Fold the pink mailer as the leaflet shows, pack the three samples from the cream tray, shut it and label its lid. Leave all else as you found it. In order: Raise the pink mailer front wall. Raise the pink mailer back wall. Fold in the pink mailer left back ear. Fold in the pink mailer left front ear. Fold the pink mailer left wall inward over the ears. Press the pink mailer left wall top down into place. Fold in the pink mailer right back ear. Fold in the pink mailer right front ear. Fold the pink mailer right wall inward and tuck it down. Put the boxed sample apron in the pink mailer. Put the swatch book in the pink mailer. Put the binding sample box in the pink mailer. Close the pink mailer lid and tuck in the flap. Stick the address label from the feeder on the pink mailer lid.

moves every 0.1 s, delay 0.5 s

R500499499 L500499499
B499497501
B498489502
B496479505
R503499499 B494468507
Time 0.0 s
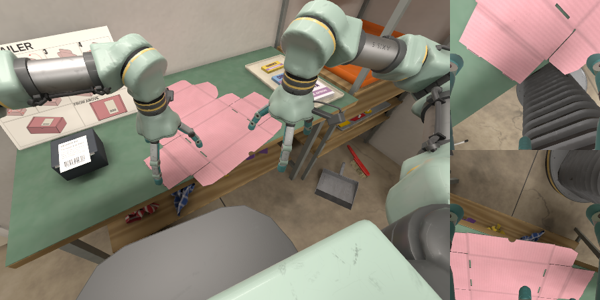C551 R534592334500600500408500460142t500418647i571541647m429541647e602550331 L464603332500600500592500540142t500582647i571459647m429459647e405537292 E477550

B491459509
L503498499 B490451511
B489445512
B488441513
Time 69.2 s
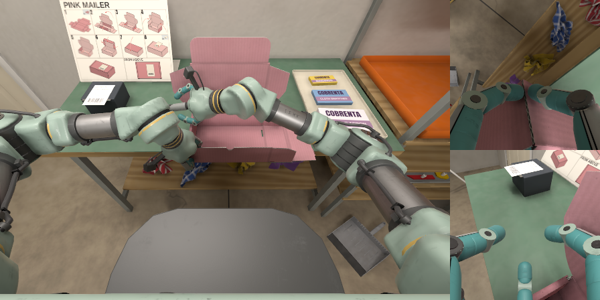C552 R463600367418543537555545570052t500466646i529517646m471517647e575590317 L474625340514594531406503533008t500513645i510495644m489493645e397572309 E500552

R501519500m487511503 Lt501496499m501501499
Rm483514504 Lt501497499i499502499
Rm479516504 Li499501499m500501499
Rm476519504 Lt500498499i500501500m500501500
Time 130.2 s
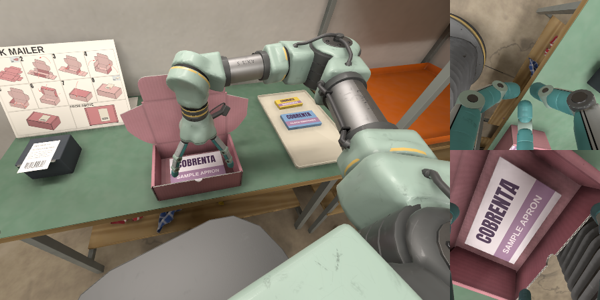C548 R486607341500600500522500402142t500415645i574543645m426543645e554547351 L400586275490598518405485528014t500515646i513492646m487492647e366522207 E472548

R578499512t500501500i499500500m501499500
R577499514i499500500
R573500521t500505502i495497502m505497502
R568500532t500502500i499499500m501499500
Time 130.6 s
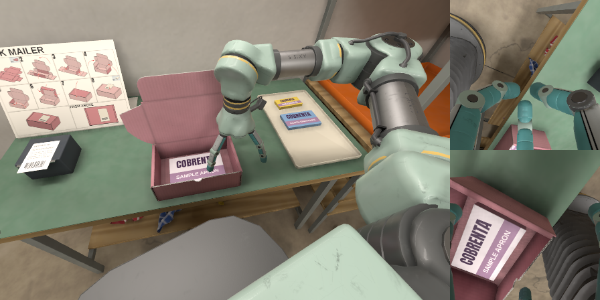C548 R509604343499600500522500402142t500417646i572541647m428542646e577545346 L400586275490598518405485528014t500515646i513492646m487492647e365522207 E472548

R558501545t500503501i497498501m504498501
R549502556t500501499i500500499m500500499
R542503563t500502501i498499501m502499501
R540503567t500501499i500500499m500500499e489494510
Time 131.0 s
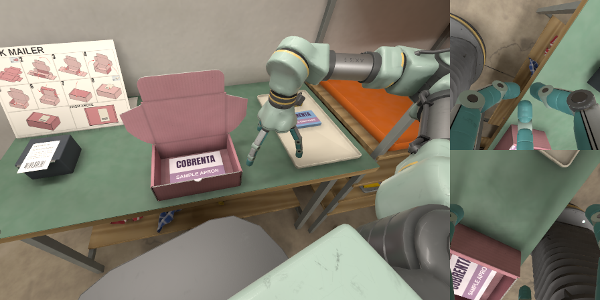C548 R535604348499600500522500402142t500419647i570541647m430540647e601547333 L400586275490598518405485528014t500515646i513492646m487492647e365522208 E472548

R539502568t500502501i498499501m503499501e484493515
R538501568t500501499i500500499m500500499
R537501567t500502500i499499500m502499500
R535504565t500505501i494496502m506496502
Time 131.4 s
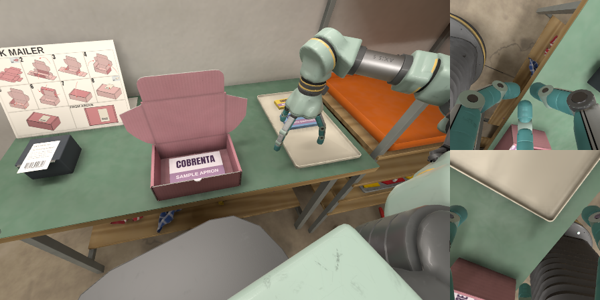C548 R554605363499600499521500402139t500422647i567539648m433538648e612549324 L400586275490598518405485528014t500515646i513492646m487492647e365522208 E472548

R529512554t500501500i501500500m499500500
R521519540t500498500i501501499m498501499
R512517522t500497499i503502498
Rt500498499
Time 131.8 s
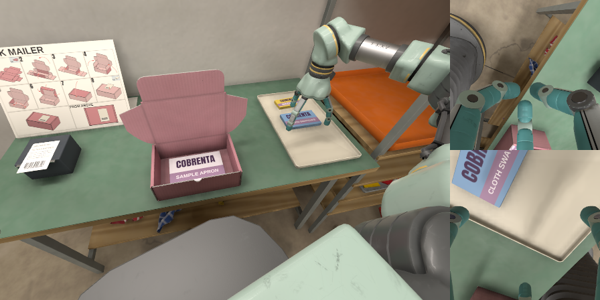C548 R567606386499600499521499402135t500424647i566538648m435538648e608547327 L400586275490598518405485528014t500515646i513492646m487492647e365522208 E472548

R501502502
hold
hold
hold
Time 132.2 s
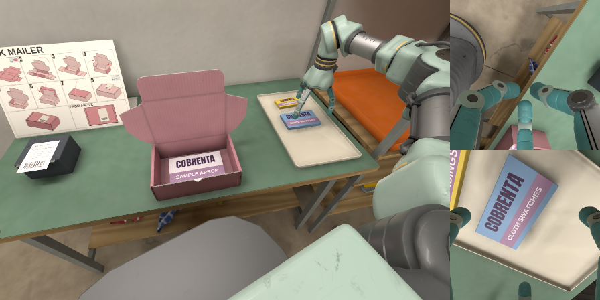C548 R576611403499600499521499402134t500425647i565537648m435537648e598547335 L400586275490598518405485528014t500515646i513492646m487492647e365522207 E472548

hold
hold
R498498498
hold
hold
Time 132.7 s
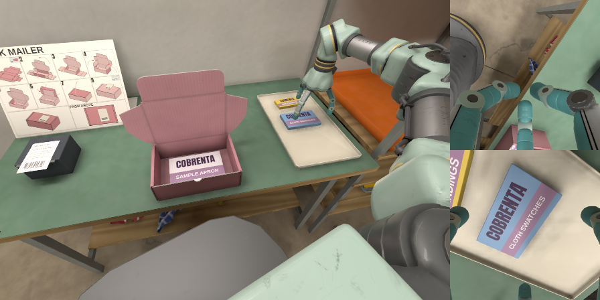C548 R577613405500600500522500402136t500424647i566538647m434538647e596548337 L400586275490598518405485528014t500515646i513492646m487492647e365522207 E472548

hold
R500498499
hold
hold
R500513498
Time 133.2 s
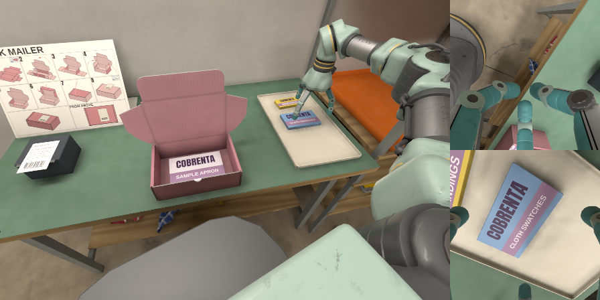C548 R576613405500600500522500402136t500424647i566538647m434538647e596548337 L400586275490598518405485528014t500515646i513492646m487492647e365522207 E472548

R501527498
R501534498
R501532499
R500527499
R500523498
R500514498
R499507498
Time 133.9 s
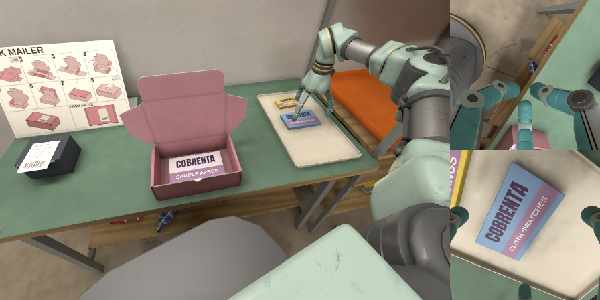C548 R576616405500600500522500402136t500424647i566538647m434538647e596550337 L400586275490598518405485528014t500515646i513492646m487492647e365522207 E472548

R499501499
Rt500506500i497498500m503499500
Rt500513500i490494500m510495500
Rt500512500
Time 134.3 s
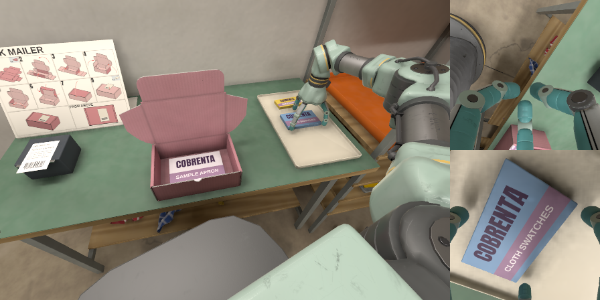C548 R577627405500600500522500402136t500424647i566538647m434538647e595555337 L400586275490598518405485528014t500515646i513492646m487492647e365522207 E472548

Rt500508500i491495500m509495500
Rt500494500m509494500
Rt500494500i499500500m500499500
Rt500500501i497497501m502498501
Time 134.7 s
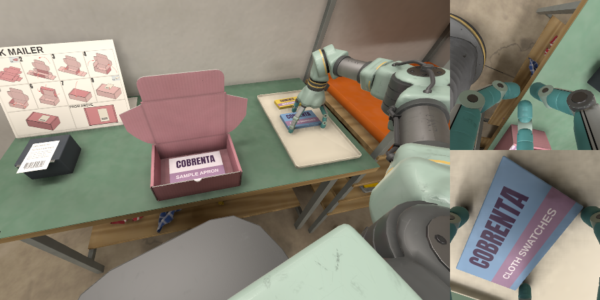C548 R577629405500600500522500402134t500425647i566538647m435538647e595556338 L400586275490598518405485528014t500515646i513492646m487492647e365522207 E472548

Rt500509501i490494501m508495501
Ri489494500m510494500
Rt500508500i490494500
Rt500509500m507494499
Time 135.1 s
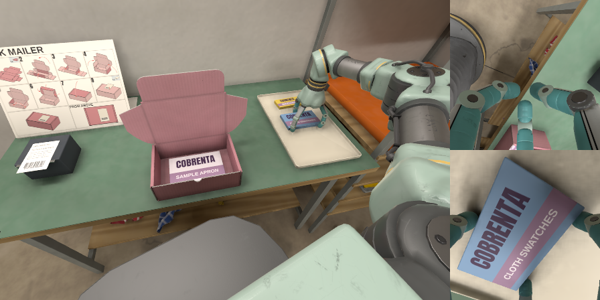C548 R577629405500600500522500402114t500434647i556533647m445533647e595556338 L400586275490598518405485528014t500515646i513492646m487492647e365522207 E472548

Ri496495500m505494500
Rt500508501i496494500m504494500
hold
hold
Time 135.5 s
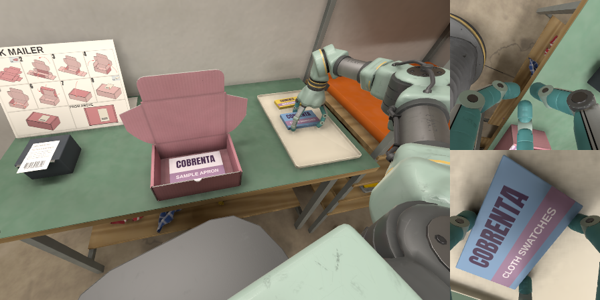C548 R577629405500600500522500402107t500433647i551531647m449530648e595556338 L400586275490598518405485528014t500515646i513492646m487492647e365522207 E472548

R500485499i497494500m503493500
R498471498
R491457494
R482450487
R472449478
R465452469i498494500m502493500
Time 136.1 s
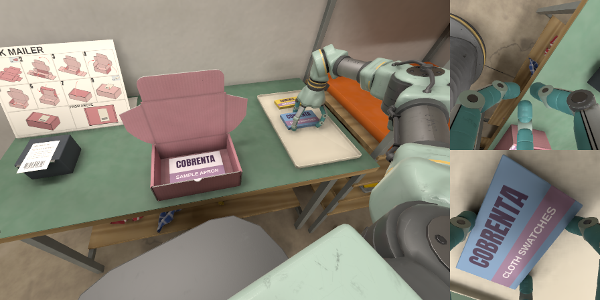C548 R577629405500600500522500402104t500433647i549530647m451530647e595556338 L400586275490598518405485528014t500515646i513492646m487492647e365522207 E472548

R463463454
R464476441
R466487430
R468494425
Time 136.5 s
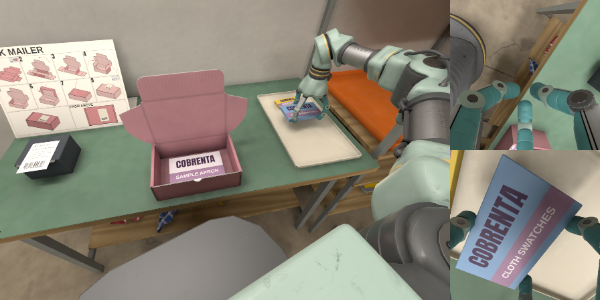C548 R573616403500600500522500402104t500433647i549529647m451529647e597551336 L400586275490598518405485528014t500515646i513492646m487492647e365522207 E472548

R469497423i499494500
R468498423
R462499428
R454499435e489496510
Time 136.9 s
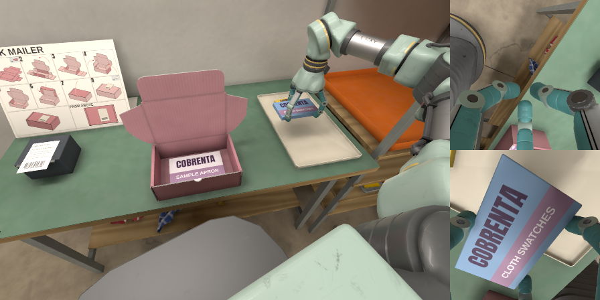C548 R561605388500600501522501402105t500433647i549529647m451529647e603546332 L400586275490598518405485528014t500515646i513492646m487492647e365522207 E472548

R442499450
R431499465
R423499477
R420499482
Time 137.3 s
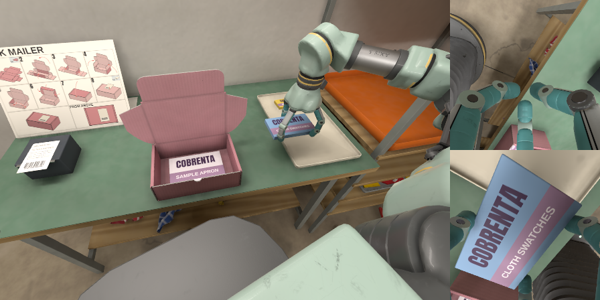C548 R551604363500600501522501402105t500433647i549529647m451529647e610548326 L400586275490598518405485528014t500515646i513492646m487492647e365522208 E472548

R419499484
R420499485
R420499488
R421501492
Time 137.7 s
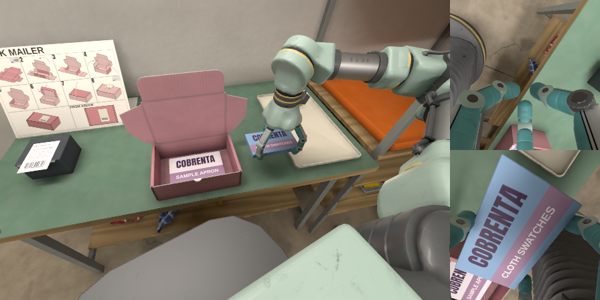C548 R532604348500600501521501402105t500433647i549529647m451529647e603546332 L400586275490598518405485528014t500515646i513492646m487492647e365522208 E472548

R426505498e424501514
R437509502
R459507503
R480504501
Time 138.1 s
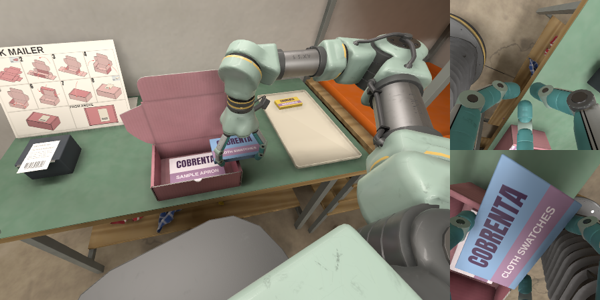C548 R506604342500600500522500402105t500433647i549529647m451529647e579545345 L400586275490598518405485528014t500515646i513492646m487492647e365522208 E472548

R494500500
hold
hold
hold
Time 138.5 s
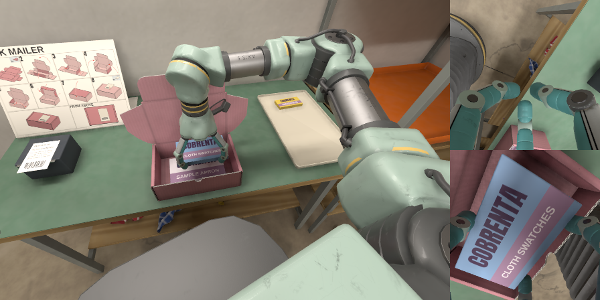C548 R482606342501600500522500402105t500433647i549529647m451529647e554545351 L400586275490598518405485528014t500515646i513492646m487492647e365522207 E472548

hold
hold
R503499500
hold
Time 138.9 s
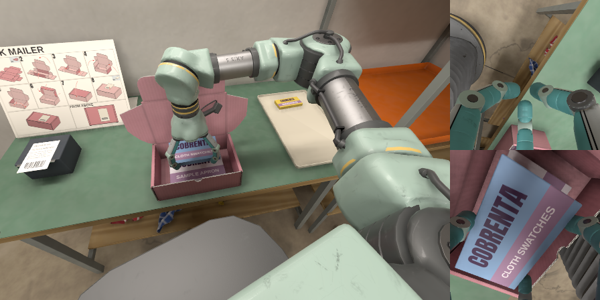C548 R479607342500600500522500402105t500433647i549529647m451529647e548546351 L400586275490598518405485528014t500515646i513492646m487492647e365522207 E472548

hold
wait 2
R501514499
R502529498
R502539497
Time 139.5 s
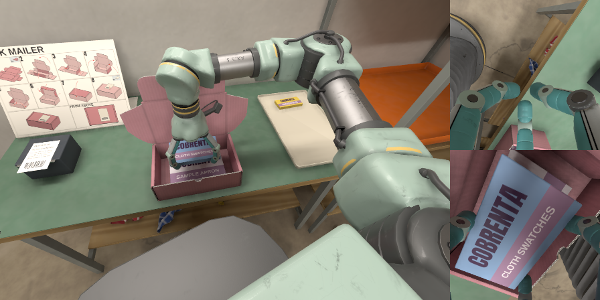C548 R479607342500600500522500402105t500433647i549529647m451529647e549546351 L400586275490598518405485528014t500515646i513492646m487492647e365522207 E472548

R502539497
R501531498
R501522498t500507501i500496500m502495500
R501512499t500502500i500499500m501498500
Rt500499500i501500500m499500500
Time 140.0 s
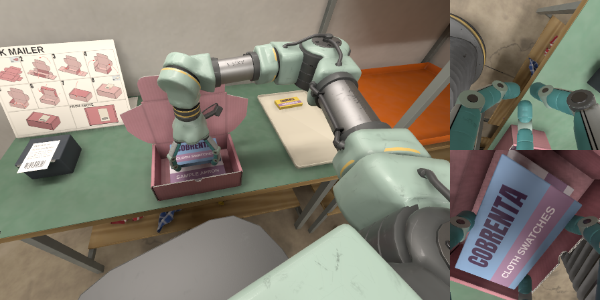C548 R479611342500600500522500402105t500433647i549529647m451529647e549548352 L400586275490598518405485528014t500515646i513492646m487492647e365522207 E472548

Rt500498500i502501500m498501500
Rt500497500i503502500m496502500
Rt500497500i504502500m495502500
Rt500497500i508505500m492504500
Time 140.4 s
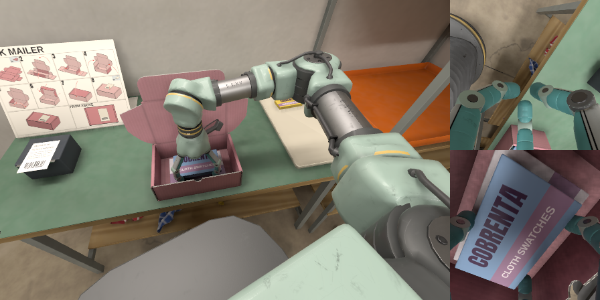C548 R479623342500600500522500402105t500432647i549529647m451529647e549556352 L400586275490598518405485528014t500515646i513492646m487492647e365522207 E472548

Rt500501500i507504500
Rt500503500
Rt500504500
hold
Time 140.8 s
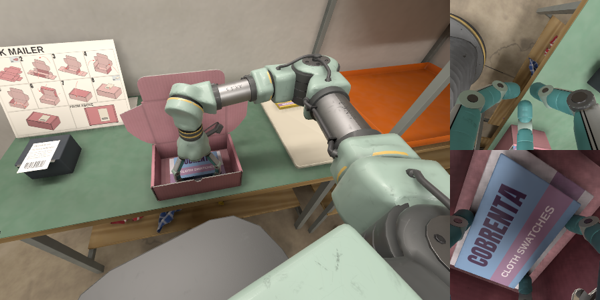C548 R479624342500600500522500402109t500429646i551530647m449530647e549557352 L400586275490598518405485528014t500515646i513492646m487492647e365522207 E472548

Rt500502500
hold
hold
R501480499
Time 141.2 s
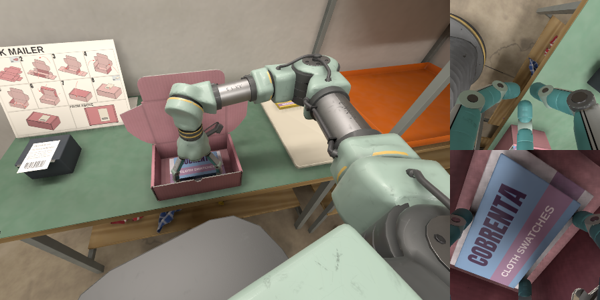C548 R479624342500600500522500402121t500429646i558534647m442534647e549557352 L400586275490598518405485528014t500515646i513492646m487492647e365522207 E472548

R502461499
R508446499
R519445497i501500500
R540459496t500505501i496497501m504497501
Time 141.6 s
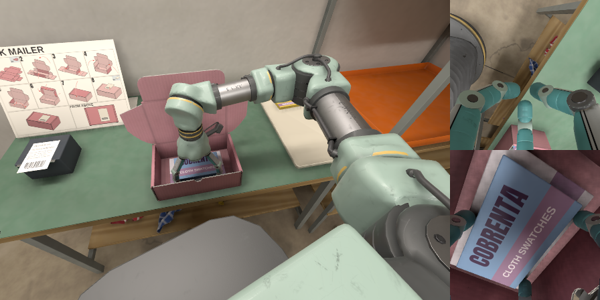C548 R479624342500600500522500402120t500431646i558534647m442534647e549557352 L400586275490598518405485528014t500515646i513492646m487492647e365522207 E472548

R562476496500499500500t500504500i498499499m502499499
R577489500t500503500i498498500m503499500
R583495505t500504500i495497500m506497500
R584498509t500499500i499499500m501500500
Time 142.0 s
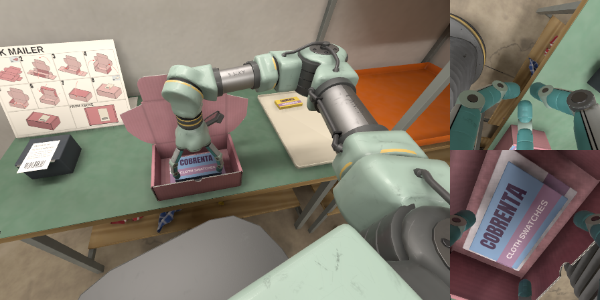C548 R480612342500600500522500402120t500431646i558534647m442534647e550551352 L400586275490598518405485528014t500515646i513492646m487492647e365522207 E472548

R584499511500499499500t500503500i494497500m505497500
R583499512t500501500i500500499m499500500
R582499514500498499500t500502500i497499500m503498500
R576499523t500506500i493496500m508495500
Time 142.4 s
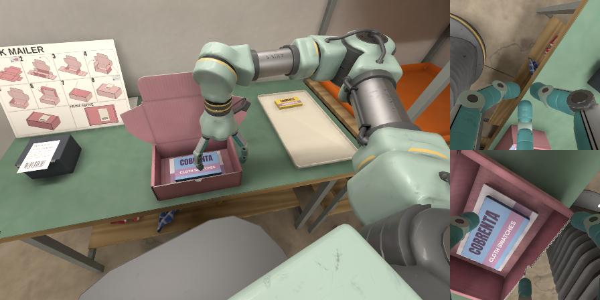C548 R500604341499600501522501403113t500436647i556532647m444532647e567544349 L400586275490598518405485528014t500515646i513492646m487492647e365522207 E472548

R568498534t500501500i499499500m500500499
R553497550500499500500t500504500i495497500m504498500
R539496562t500501500i501501500m498501500
R529496570i497498500m503498500
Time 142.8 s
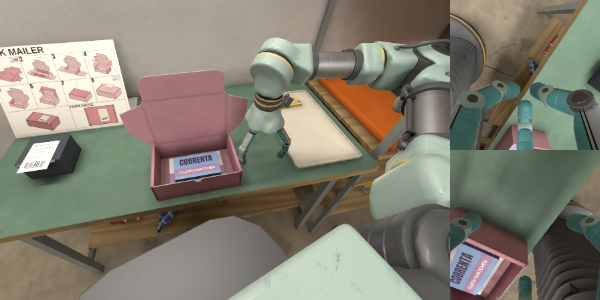C548 R527604346500600501523501403106t500438647i552530647m448530647e594545338 L400586275490598518405485528014t500515646i513492646m487492647e365522207 E472548

R524495572500499499500t500504500i493496500m507496500
R523495573501499499500t500501500i499499500m501499500e473491523
R521495569501498499500t500501500i502501500m498501500e469488524
R515495550e474491520
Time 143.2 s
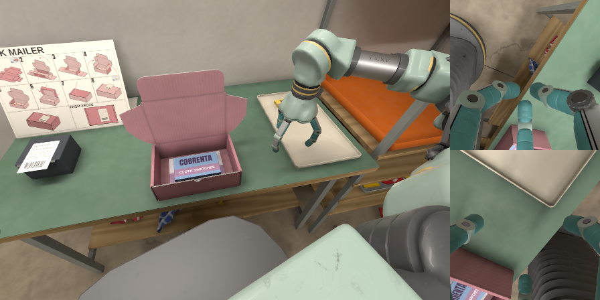C548 R548604358499600500524500403098t500441647i548528647m451528647e610548326 L400586275490598518405485528014t500515646i513492646m487492647e365522208 E472548

hold
R501497509
hold
hold
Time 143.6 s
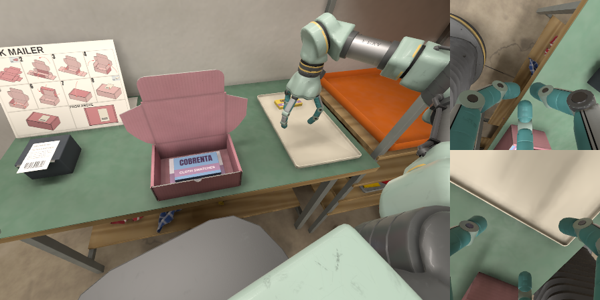C548 R557603382499600499525499403090t500444647i545526647m455526647e606546329 L400586275490598518405485528014t500515646i513492646m487492647e365522208 E472548

hold
hold
hold
R498498499
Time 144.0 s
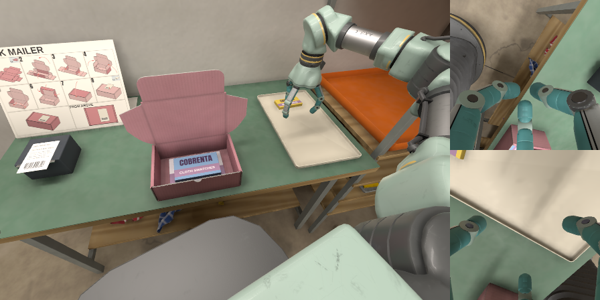C548 R560602392500600500526500404095t500444647i548528647m452528647e600544334 L400586275490598518405485528014t500515646i513492646m487492647e365522207 E472548

hold
hold
hold
hold
B503499500
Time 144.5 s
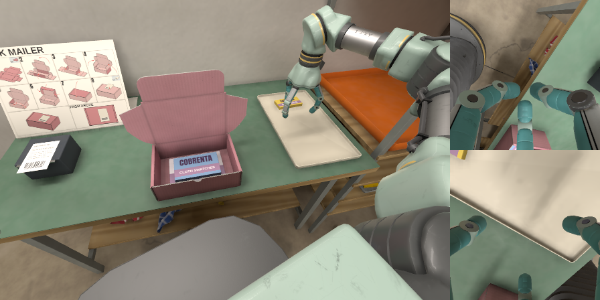C548 R559602392500600500526500404095t500444647i548528647m452528647e600544334 L400586275490598518405485528014t500515646i513492646m487492647e365522207 E472548

B513496500
B526493500
R499502503 B538489499
B544487499
B545487500
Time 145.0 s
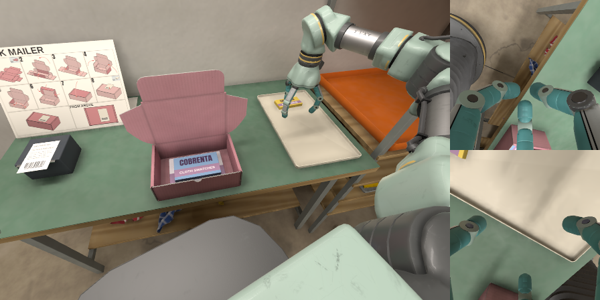C548 R559602392500600500526500404095t500444647i548528647m452528647e600544334 L400586275490598518405485528014t500515646i513492646m487492647e365522207 E472548

B541489500
B532491499
B519494499
hold
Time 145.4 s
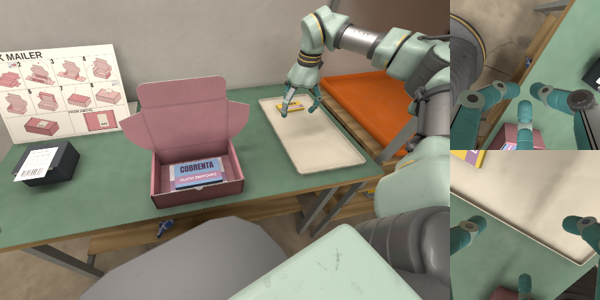C548 R559602393500600501526501404095t500444647i548528647m452528647e599544337 L400586276490598518405485528014t500515646i513492646m487492647e364523210 E472548

hold
hold
hold
hold
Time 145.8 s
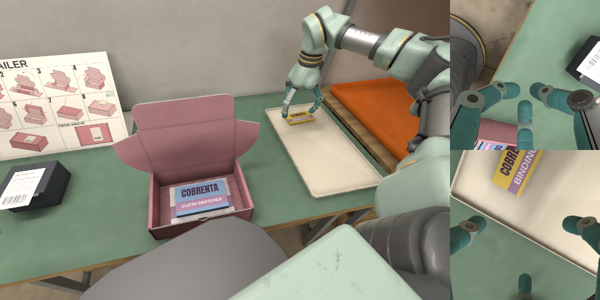C549 R559603391500600499526499404095t500444647i548528647m452528647e601544332 L400586274490598517405485528014t500515646i513492646m487492647e365522205 E472548

hold
hold
hold
hold
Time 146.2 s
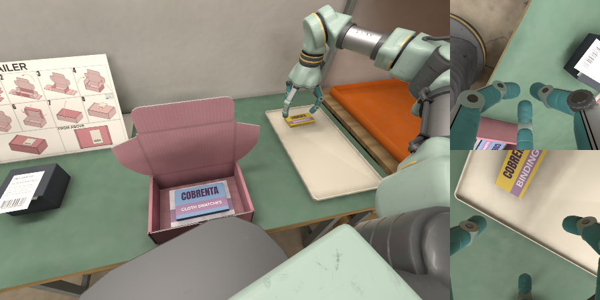C548 R559602392500600501526501404095t500444647i548528647m452528647e600544334 L400585275490598518405485528014t500515646i513492646m487492647e365522208 E472548

hold
hold
R514503512
R529508524500499500500
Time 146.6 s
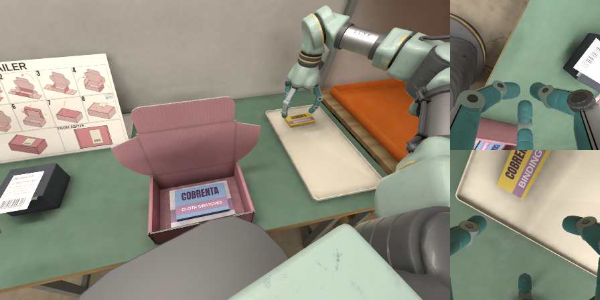C548 R559603392500600500526500404095t500444647i548528647m452528647e600544334 L400586275490598518405485528014t500515646i513492646m487492647e365522207 E472548

R541512533
R542515533500498500500
R533520526
R522523517
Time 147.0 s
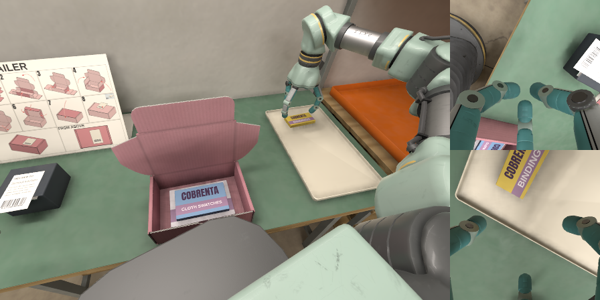C548 R559602392500600500526500404095t500444647i548528647m452528647e600544334 L400586275490598518405485528014t500515646i513492646m487492647e365522207 E472548

R512518509
R505509503
hold
hold
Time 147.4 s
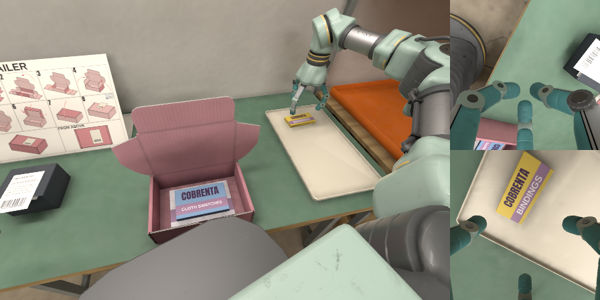C548 R570606401500600500527500404095t500444647i548528647m452528647e597546336 L400586275490598518405485528014t500515646i513492646m487492647e365522207 E472548

hold
hold
R501513499
R501527498
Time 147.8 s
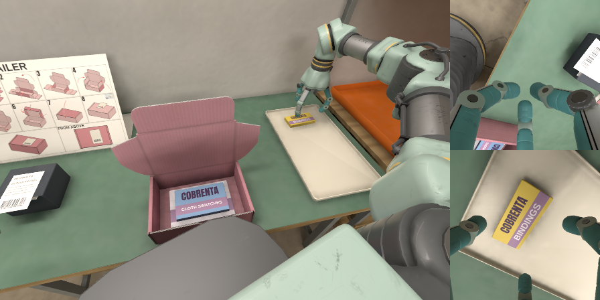C548 R575613406500600499528500404095t500444647i548528647m452528647e594548338 L400586275490598518405485528014t500515646i513492646m487492647e365522207 E472548

R501535498
R501532499
R501527499
R500522498
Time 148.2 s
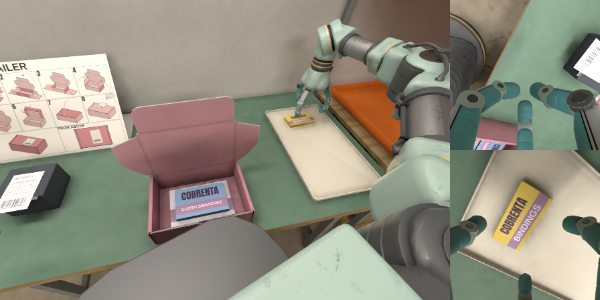C548 R575613406500600500528500404095t500444647i548528647m452528647e594549338 L400586275490598518405485528014t500515646i513492646m487492647e365522207 E472548

R500515498
hold
hold
Rt500504500i497498500m503498500
